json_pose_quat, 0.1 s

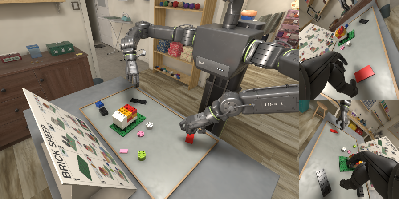R 487 -201 140, 2 -1 -100, 45 90 0, 44, tips 12 11 104, 20 67 105, 5 68 105, -9 34 56, -18 33 50. L 457 160 59, 0 0 -100, -63 77 0, 29, tips 13 -11 91, 13 -68 92, 6 -37 62, -8 -34 55, -18 -33 50. Base. Camera 864 376 535, -52 -62 -59, -77 63 1
{"right": {"position": [0.487, -0.201, 0.140], "rotation": [0.012, 0.229, 0.973, -0.003], "gripper": 0.044, "thumb": [0.012, 0.011, 0.104], "index": [0.020, 0.067, 0.105], "middle": [0.005, 0.068, 0.105], "ring": [-0.009, 0.034, 0.056], "little": [-0.018, 0.033, 0.050]}, "left": {"position": [0.457, 0.160, 0.059], "rotation": [0.002, -0.337, 0.942, 0.001], "gripper": 0.029, "thumb": [0.013, -0.011, 0.091], "index": [0.013, -0.068, 0.092], "middle": [0.006, -0.037, 0.062], "ring": [-0.008, -0.034, 0.055], "little": [-0.018, -0.033, 0.050]}, "base": [0.000, 0.000, 0.000]}

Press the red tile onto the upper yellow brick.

{"right": {"position": [0.459, -0.225, 0.139], "rotation": [0.002, 0.280, 0.960, -0.002], "index": [0.020, 0.068, 0.105], "little": [-0.017, 0.033, 0.050]}, "left": {"position": [0.444, 0.152, 0.037], "rotation": [0.002, -0.262, 0.965, 0.001], "thumb": [0.013, -0.010, 0.091], "index": [0.013, -0.068, 0.091], "ring": [-0.009, -0.034, 0.055], "little": [-0.019, -0.033, 0.050]}}
